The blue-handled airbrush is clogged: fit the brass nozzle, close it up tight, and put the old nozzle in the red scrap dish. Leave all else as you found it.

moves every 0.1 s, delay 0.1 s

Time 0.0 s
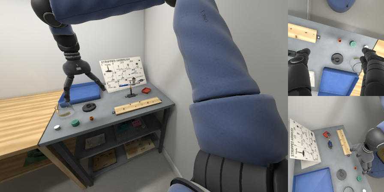C533 R417566365500600500417500444152t500408677i515590678m485590678e526461365

R500499499
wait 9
B501502498
B503509494
B505517489
B508526483
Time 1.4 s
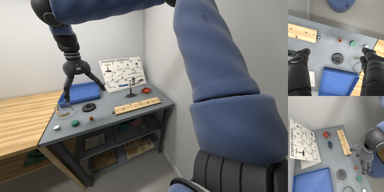C533 R416565365500600500417500444152t500408677i515590678m485590678e525461364

B512535477
B515543472
B517549467
B519555463
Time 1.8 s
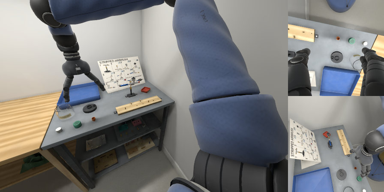C533 R416566364500600500417500444152t500408677i515590678m485590678e524461363

R500498498 B521560460
B523564457
B524567455
B525569454
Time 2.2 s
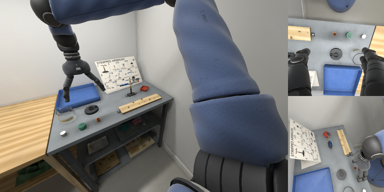C533 R416565364500600500417500444152t500408677i515590678m485590678e524461363

B525569454
B525568454
B524566456
B522563458
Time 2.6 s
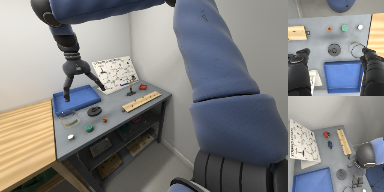C533 R417565365500600500417500444152t500408677i515590678m485590678e525461364

B520559461
B519553465
B517546469
B514539474
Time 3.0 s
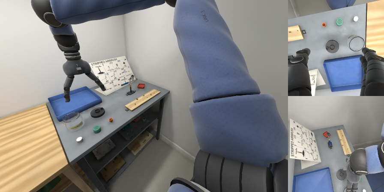C533 R417565365500600500417500444152t500408677i515590678m485590678e526461364

B510532479
B507523485
B504514491
hold
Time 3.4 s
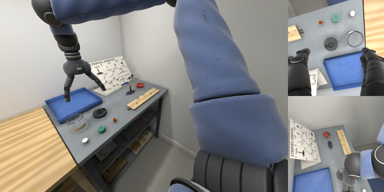C533 R417565365500600500417500444152t500408677i515590678m485590678e527461365

hold
hold
hold
hold
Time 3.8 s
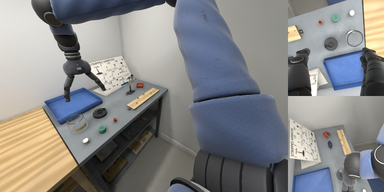C533 R417565365500600500417500444152t500408677i515590678m485590678e526461365

hold
hold
R508496510501493500500t500501500i500499500m500499500
R517494522501486500500t500510500i500490500m500490500
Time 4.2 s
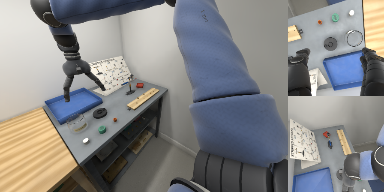C533 R418565366500600500419500441152t500409677i515590678m485590678e527461365

R524492531502481500500t500512500i500488500m500488500
R526491535502479500500t500511499i500489499m500489499e524494497
R528490538503477500500t500508499i500490499m500490499e524493495
R530489540503475500500t500506500i500489500m500489500e525494495
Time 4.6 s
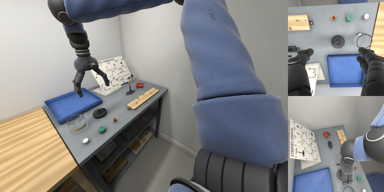C533 R427563379499600502437501422132t500421677i515576678m485576678e537458363

R531490541503474499500t500506500i500488500m500488500e525496496
R531490542503474499500t500506500i500488500m500488500e523497496
R531490542503474500500t500507500i500488500m500488500e522497497
R531489542503474500500t500508500i500488500m500488500e522497496
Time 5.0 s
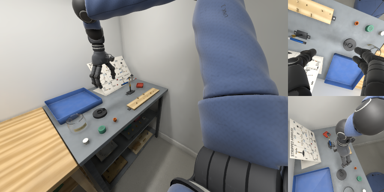C533 R439559397498600504470504405110t500429677i515562678m485562678e548457362

R531489542504475500500t500509500i500488500m500488500e520498496
R531490542504475499500t500509500i500488497m500488497e520506503
R531489542504474499500t500509500i500488492m500488492e521512509
R531490542503474500500t500509500i500487486m500487486e518509507
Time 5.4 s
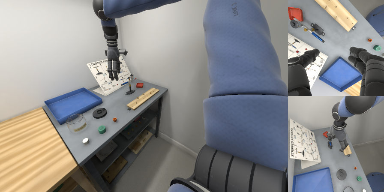C533 R453555415496600507507507400084t500440677i515547676m485547676e558458362

R531490542503474500500t500510500i500488486m500488486e515503501
R531489542504474499500t500510496i500489490m500489490e513507504
R531489542504474499500t500512490i500490496m500490496e513512509
R531490541503475499500t500512485i500491498m500491498
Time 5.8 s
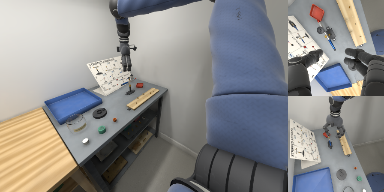C533 R465551433493599508544511411056t500453675i515531661m485531661e564461363

R529490540503476500500t500512486
R526490536503478500500t500510492i500496500m500496500e505511509
R523491531503481500500t500508496e503512510
R520494525503484499500t500506499e499508507
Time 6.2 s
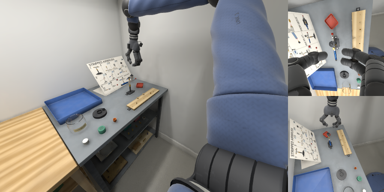C533 R477548450489599508571513430033t500468659i515523660m485523660e567464366

R511495514502491499500t500505500e496503503
hold
Rt500504499i500498499m500498499
Rt500503500i500499500m500499500
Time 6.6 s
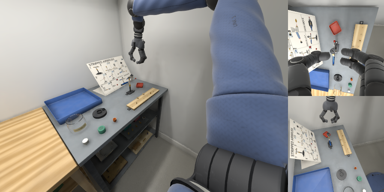C533 R481547455489599508578514439027t500474659i515523660m485523660e566464365

Rt500501499i500498499m500498499
Rt500501500i500501500m500501500
R499498498
R498497497t500500501
hold
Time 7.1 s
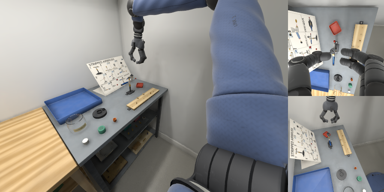C533 R481547455489599509578514439024t500476658i515522660m485522660e566464365

hold
hold
R500510498503499503500
R499523498505499507500e540528513
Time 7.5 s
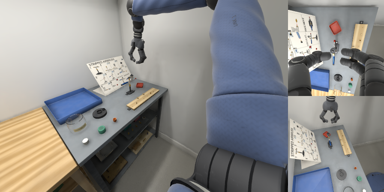C533 R481548455488599510578516439024t500476659i515523660m485523660e569465366

R500534498508500511500
R499539498509500513500
R497540497510500513500e559555515
R496536496509500512500e553563517
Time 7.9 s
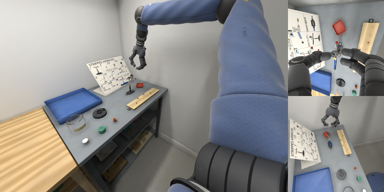C533 R479564455473594521574534443024t500476659i515523660m485523660e591482371

R497529497507500510500e543559514
R498521498506500508500e532548510
R499511498503500505500e519529505
Re509514502
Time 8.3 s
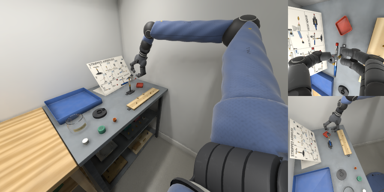C533 R478574455464589529570546446024t500476659i515523660m485523660e603500375

hold
hold
hold
hold
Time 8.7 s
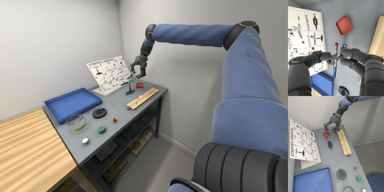C533 R478574455463588528570547446024t500476659i515523660m485523660e604500375

hold
R500498499
hold
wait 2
R497505502497500496500e484501509
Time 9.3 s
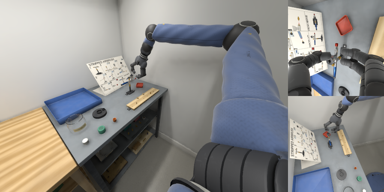C533 R479574455463588528570547446024t500476659i515523660m485523660e604500375

R493513505494500491500e465500518
R488521507492500488500
R488524508492500489500
R491522506495500493500
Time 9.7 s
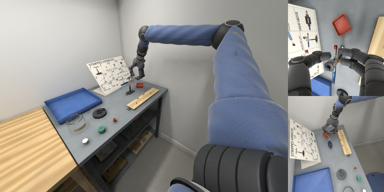C533 R475582458475595519575531442024t500476659i515523660m485523660e588498382

R495519503498500497500
R498510501
R499503499
hold
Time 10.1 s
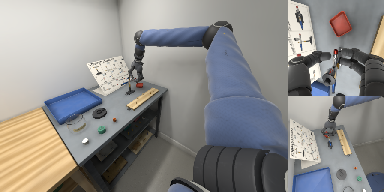C533 R474588459478596517576528441024t500476659i515523660m485523660e584500384

Rt500505500i500496500m500496500
Ri500495500m500495500
R500498499t500505500
Rt500503500i500495500m500495500
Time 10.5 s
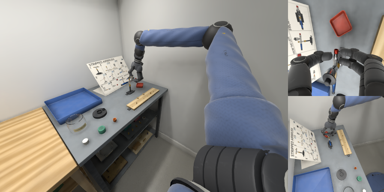C533 R474588459478596517576528441016t500480659i515519660m485519660e584500384

Rt500503500i500495500m500495500
Rt500503500i500495500m500495500
Rt500499500i500495500m500500501
Rt500502498i500498499m500498499
Rt500508495i500495496m500494496
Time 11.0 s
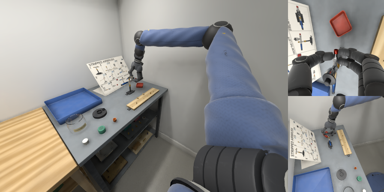C533 R474588459478596517576528441010t500482659i515514660m485515660e584500384

Rt500513492i500491494m500489494
Rt500513492i500490494m500489494
Rt500513493i500489495m500488495
Rm500488494
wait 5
R500497498
hold
hold
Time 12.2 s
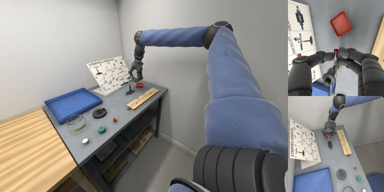C533 R474587459478596517576528441007t500484658i515513659m485514660e584500384

R500498498505500505500
R500498498509500511500
R501498498511500515500
R501498498512500516500
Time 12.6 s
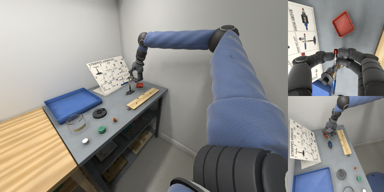C533 R474587459467590526572543445006t500484658i515513659m485513659e596506382

R500498498512500516500e550533487
R500498497512500516500
R499498497512500516500
R499497497512499516500
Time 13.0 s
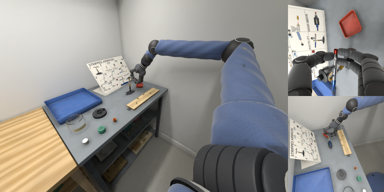C533 R473587460447574542558568455006t500484659i515512659m485513659e614519377

R500497497512499516500
R500497498512500516500
R500497498512500516500
R500498497512500516500
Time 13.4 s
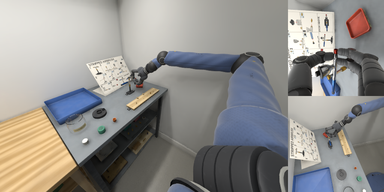C533 R473587460433553552542585468006t500484659i515512659m485513658e628533371

R500497497512500516500
R500497498512500515500
R500497498508500510500
hold
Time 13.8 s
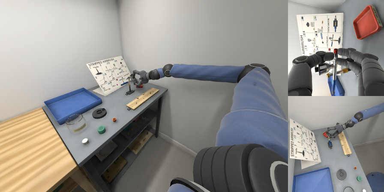C533 R472587460426535558528594478006t500484659i515513659m485513658e636544366

R499497498
hold
R500498499
Ri500489493m500490496
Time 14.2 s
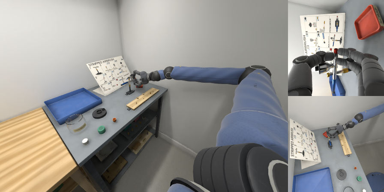C533 R473586460426534558527594479004t500486657i515512659m485513659e636544366

hold
hold
Rt500509494i500491495m500491496
Rt500504498i500496499m500496499
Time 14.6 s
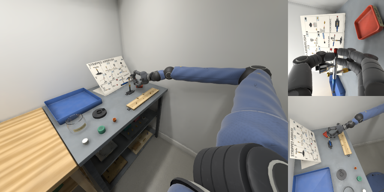C533 R473586460426534558527594479004t500485657i515512659m485513659e636544366

Rt500499500i500501500m500501500
Rt500498500i500502500m500502500
Rt500497500i500503500m500503500
Rt500496500i500504500m500504500
Rt500494501i500506501m500506501
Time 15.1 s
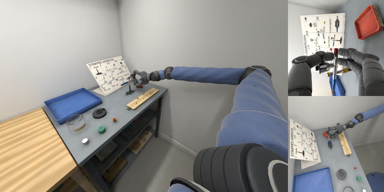C533 R473586460426534558527594479010t500483657i515515659m485515659e636544366

Ri500506501
Ri500504501m500503501
hold
hold
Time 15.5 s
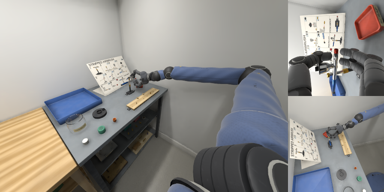C533 R473587460426534558527594479020t500478658i515521660m485520660e636544366

R501497504
R502495510
R500491511
R496488508
R493484505
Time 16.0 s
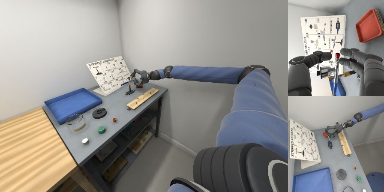C533 R473585464426534558527594479022t500478658i515521660m485523661e635543367

R491481506m500496499
R488481507m500492497
R486483508i500499499m500489495
R484489510m500489495
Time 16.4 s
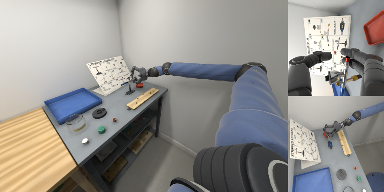C533 R468579468426534558527594479024t500477658i515522660m485526662e630540370

R481493513m500489495e480489514
R482499513e480491514
R485507509i500499500m500490496e484494511
R497513501m500491497
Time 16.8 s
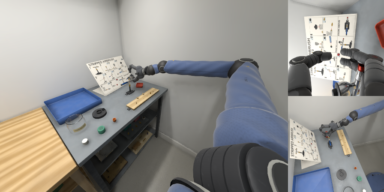C533 R462580473426533558527594480021t500477658i515521660m485521658e623537375

R506516494m500492498
R518515485m500495500
R526509479m500503502
R525498481500500500500m500506503
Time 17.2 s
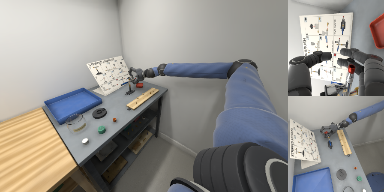C533 R466585469426534558527594479017t500478658i515520660m485514657e630541371

R517490486
R504485494m500504501
R496482501m500500498
R490481506m500496497e490489507
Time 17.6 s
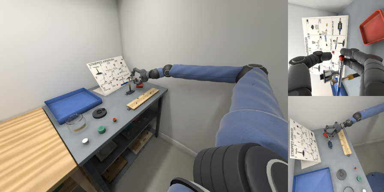C533 R471582466426534558527594479023t500478658i515521660m485526663e633542368

R487483508m500493496
R483487511m500492496
R481494513m500491496
R481500513m500490496
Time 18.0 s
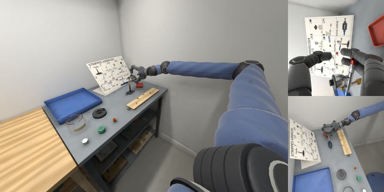C533 R465578470426533558527594480023t500477658i515521660m485526661e626538373

R485507510m500490497
R496513501
R507516494m500493499
R519514485m500496500e518510488
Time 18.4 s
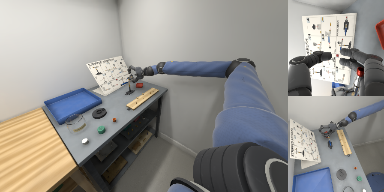C533 R462582473426534558527594480019t500477658i515520660m485517658e624539375

R526508479m500503502e525512482
R524497480m500505502e525510481
R516490486
R504484495m500503501
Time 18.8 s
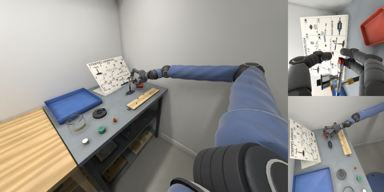C533 R471585466426534558527594479020t500478658i515520660m485519660e633543368

R495481502
R490481506m500495497
R487483508m500492496
R483489510m500491495
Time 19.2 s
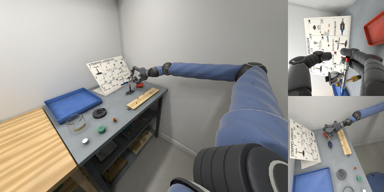C533 R469579468426533558527594480023t500477658i515521660m485526662e631540370

R481493513m500491496
R481500513m500490496
R485507510m500491497e482492512
R493514503e490498507
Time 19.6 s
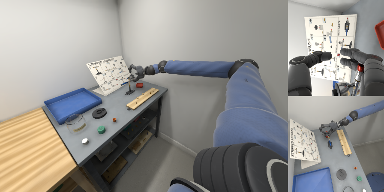C533 R462580473425533558527594480021t500477658i515520660m485522659e624537375

R501516498
R514516489m500496500
R526513479m500501501
R528505474m500504502
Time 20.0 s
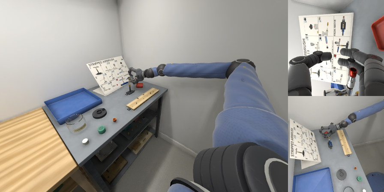C533 R465586471426534558527594479018t500478658i515520660m485515658e629541372

R523500474m500505502
R512497480496499495500
R505496487491499489500e495485502
R499495492487500484500
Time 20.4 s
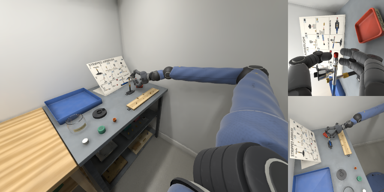C533 R473587462427539556531592477020t500478658i515520660m485520660e633542368

R499496495486500481500
R499496496485500479500
R499496498484500479500
R499496499484501479500e449452522
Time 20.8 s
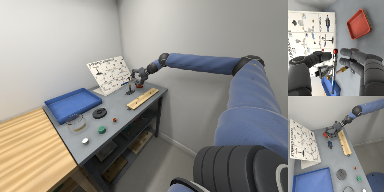C533 R474587460440565546552576460020t500478658i515520660m485520660e621528375

R499497500484501479500
R499496499485500480500
R499497499487500482500t500503500i500498500m500498500
R499497499491501487500t500506500i500495500m500495500
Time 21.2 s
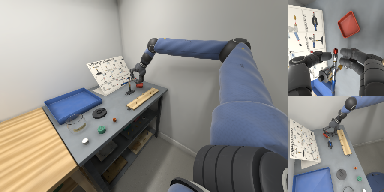C533 R474587460463588528570547446019t500478658i515520660m485520660e601511382

hold
Rt500504500i500495500m500495500
Rt500498500i500495500m500495500
Rt500497500i500495500m500495500
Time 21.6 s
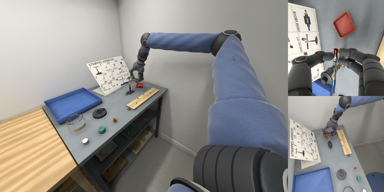C533 R474587460468591525572541444009t500482658i515514660m485514660e596508383

Ri500495500m500500501
Rt500505498i500498498m500497498
Rt500511495i500494496m500493496
Rt500515492i500490493m500489493
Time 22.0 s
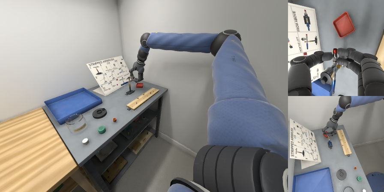C533 R474587460468591525572541444007t500483657i515511659m485513660e596508383

Rm500489494
Rt500512494i500489495m500487494
Rt500512494i500489495
hold
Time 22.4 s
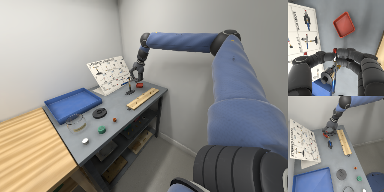C533 R474587460468591525572541444004t500485657i515511659m485513660e596508383

hold
R500500499504500505500
R500500499508500511500t500511494i500491496m500489494
R501500500511500514500t500509495i500492496m500490494
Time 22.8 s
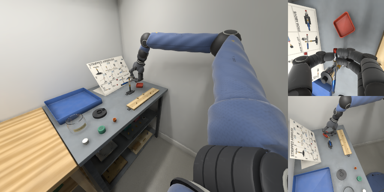C533 R475587460464589528570546446004t500485657i515510659m485512660e603512382

R501500500511500514500t500508496i500493497m500491495
R500500499511500514500e540531486
R499499499511500514500i500494497m500492496
R499499499511500514500m500493497
